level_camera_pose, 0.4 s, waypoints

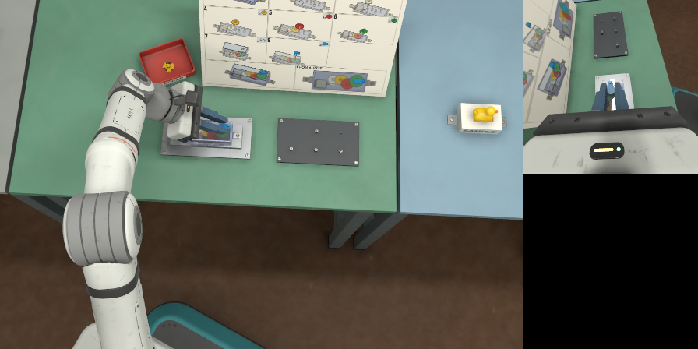R -80 1215 433, 71 70 -3, -5 0 -100, 13. Camera 1291, 1 97 26, 100 -1 0
R480804358571570497495500400013

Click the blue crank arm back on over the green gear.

R480804358571571497495500400000
